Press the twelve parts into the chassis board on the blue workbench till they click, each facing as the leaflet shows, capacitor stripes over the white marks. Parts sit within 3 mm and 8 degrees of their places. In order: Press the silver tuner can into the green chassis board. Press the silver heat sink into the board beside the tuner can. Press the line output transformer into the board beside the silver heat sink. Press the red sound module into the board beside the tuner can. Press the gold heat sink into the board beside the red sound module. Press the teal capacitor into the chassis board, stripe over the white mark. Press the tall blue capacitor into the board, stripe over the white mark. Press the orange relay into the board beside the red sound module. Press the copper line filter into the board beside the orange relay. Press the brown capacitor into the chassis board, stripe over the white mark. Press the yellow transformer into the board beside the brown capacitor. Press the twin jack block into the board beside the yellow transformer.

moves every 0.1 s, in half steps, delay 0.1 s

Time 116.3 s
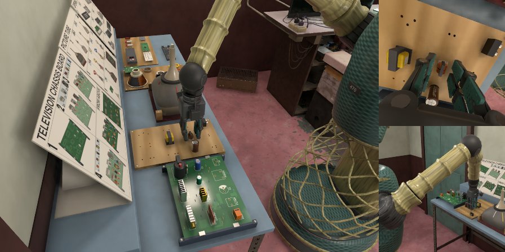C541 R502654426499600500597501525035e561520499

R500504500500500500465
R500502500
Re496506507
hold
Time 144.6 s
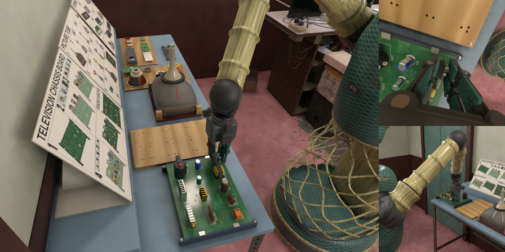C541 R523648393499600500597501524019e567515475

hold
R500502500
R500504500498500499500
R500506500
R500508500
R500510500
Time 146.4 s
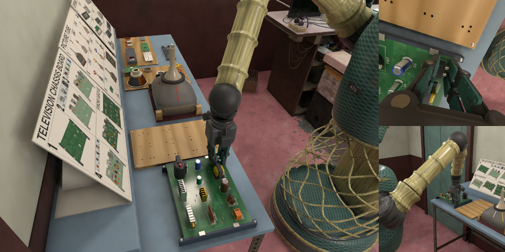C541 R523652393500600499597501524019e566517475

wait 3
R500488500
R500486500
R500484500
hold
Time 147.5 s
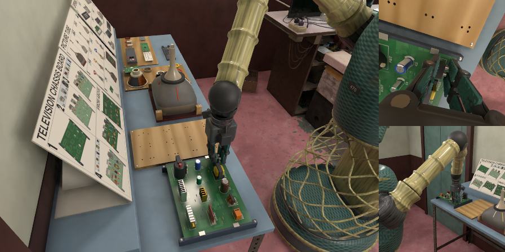C541 R523650393500600499597501524019e567516476

hold
R500504500
R500506500
R500510500
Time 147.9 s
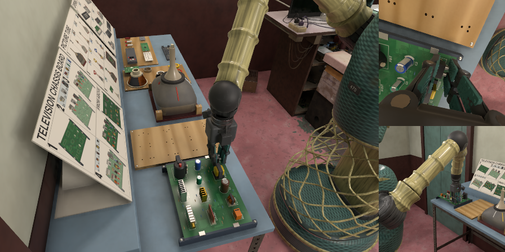C541 R523650393500600499597501524019e567516476

R500512500
R500514500
R500518500
R500522500
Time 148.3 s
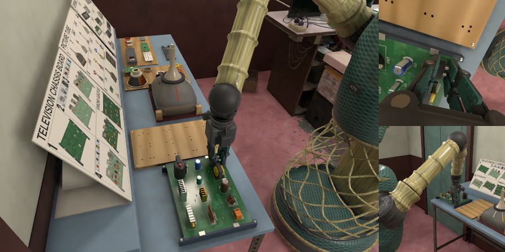C541 R523651393499600499597501524019e566517475

R500524500
hold
R500522500
R500514500
R500506500e497506503
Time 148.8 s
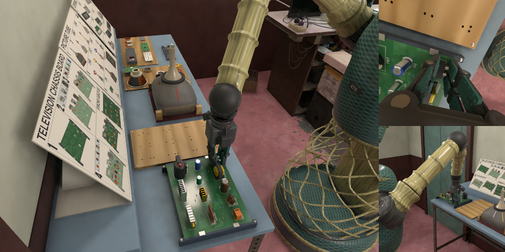C541 R523652393499600499597501524019e566517474

R500500500e496504505
R500496500
hold
hold
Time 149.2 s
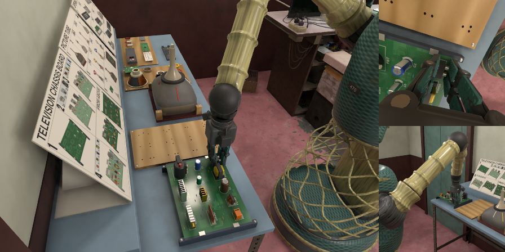C541 R523652393499600499597501524019e566517475

R500500500
R500504500501498498512
hold
R500506500500500500500
hold
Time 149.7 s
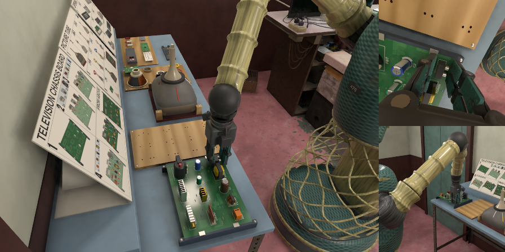C541 R523652393500600499597500525031e566517475

R501502498
R501494498
R501482498
R500458500
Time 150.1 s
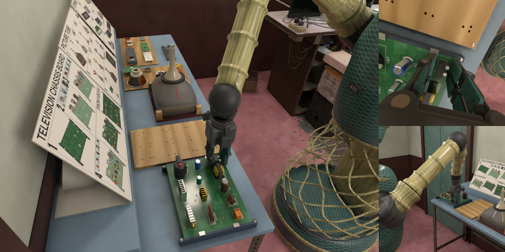C541 R523651393499600499597501525031e566517475

R500436503500500500540e515472523
R499418507500500500540e518464534
R497410516500500500540e523460538
R492416528500500500520e522460545
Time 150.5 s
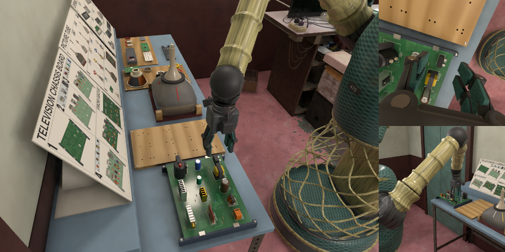C541 R522636394499600499597501525070e570511480

R490430539e517468548
R489450541501500498500
R490464536
R492478525
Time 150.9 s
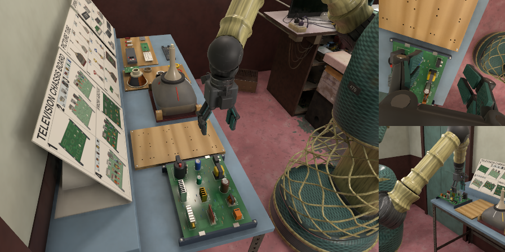C541 R520622402499600499597501525080e574503490

R495486515
R498494509
hold
hold
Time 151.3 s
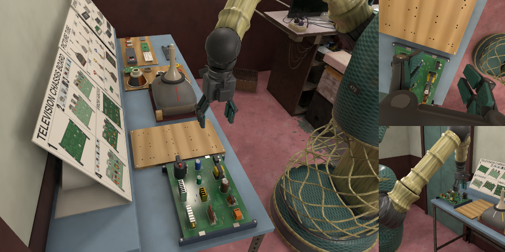C541 R520620406499600499597501525080e575501493

hold
hold
hold
hold
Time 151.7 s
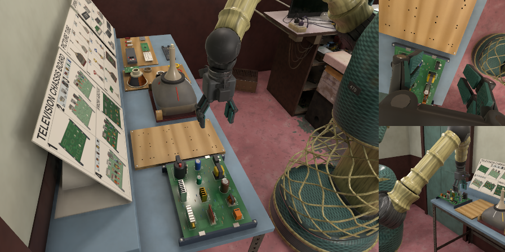C541 R520620406500600500597501525080e575501493

hold
hold
hold
hold
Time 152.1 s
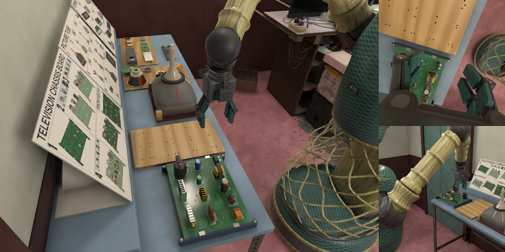C541 R520620406500600500597501525080e575501493

done
